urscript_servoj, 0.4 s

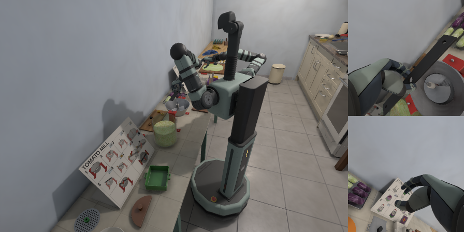R joints 165 80 34 123 39 11 -65, 520 -305 1102, 48 13 -86, 84 22 50, 29, tips 13 18 104, 20 60 106, 6 60 105, -8 34 55. L joints 152 12 60 131 70 -13 44, 407 115 1042, 0 0 -100, -88 -48 -1, 23, tips 12 -21 104, 19 -56 105, 5 -56 106, -8 -36 47. Torso joints 701. Base. Camera -485 868 1629, 64 -51 -57, -65 -76 -5
servoj([2.8818, 1.3999, 0.5919, 2.1455, 0.6861, 0.1898, -1.1307]) # right
rq_move(163) # right
set_thumb([0.013, 0.018, 0.104]) # right
set_index([0.020, 0.060, 0.106]) # right
set_middle([0.006, 0.060, 0.105]) # right
set_ring([-0.008, 0.034, 0.055]) # right
servoj([2.6599, 0.2079, 1.0474, 2.2872, 1.2303, -0.2324, 0.7726]) # left
rq_move(182) # left
set_thumb([0.012, -0.021, 0.104]) # left
set_index([0.019, -0.056, 0.105]) # left
set_middle([0.005, -0.056, 0.106]) # left
set_ring([-0.008, -0.036, 0.047]) # left
set_torso([0.701])
set_base([0.000, 0.000, 0.0000])

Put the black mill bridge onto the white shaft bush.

servoj([2.8802, 1.3984, 0.5916, 2.1442, 0.6842, 0.1895, -1.1312]) # right
set_middle([0.005, 0.060, 0.105]) # right
servoj([2.6132, 0.1976, 1.0196, 2.3165, 1.2114, -0.1584, 0.8105]) # left
rq_move(228) # left
set_thumb([0.014, -0.037, 0.100]) # left
set_index([0.019, -0.049, 0.103]) # left
set_middle([0.005, -0.049, 0.103]) # left
set_base([0.000, 0.000, -0.0001])
